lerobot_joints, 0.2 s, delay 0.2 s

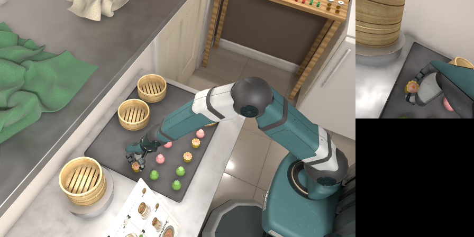R joints -15 47 99 8 29, 618 176 31, -20 25 -95, 96 -15 -24, 17, tips 15 24 124, 15 69 125, 6 44 72. Torso joints 691. Base. Camera 300 545 1016, 24 -54 -81, -87 -49 7
{"j1.pos": -14.6, "j2.pos": 47.4, "j3.pos": 99.0, "j4.pos": 7.9, "j5.pos": 28.6, "grip.pos": 18, "thumb_x.pos": 15.2, "thumb_y.pos": 23.9, "thumb_z.pos": 123.8, "index_x.pos": 15.3, "index_y.pos": 69.1, "index_z.pos": 125.0, "middle_x.pos": 6.0, "middle_y.pos": 43.6, "middle_z.pos": 72.2, "t1.pos": 690.9, "forward.pos": 0.0, "left.pos": 0.0, "turn_left.pos": 0.0}

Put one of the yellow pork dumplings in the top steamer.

{"j1.pos": -14.9, "j2.pos": 42.5, "j3.pos": 99.0, "j4.pos": 12.8, "j5.pos": 28.5, "grip.pos": 2, "thumb_x.pos": 16.1, "thumb_y.pos": 32.9, "thumb_z.pos": 121.8, "index_x.pos": 16.2, "index_y.pos": 60.1, "index_z.pos": 123.0, "middle_x.pos": 6.1, "middle_y.pos": 43.6, "middle_z.pos": 67.7, "t1.pos": 691.0, "forward.pos": 0.2, "left.pos": 0.0, "turn_left.pos": 0.0}
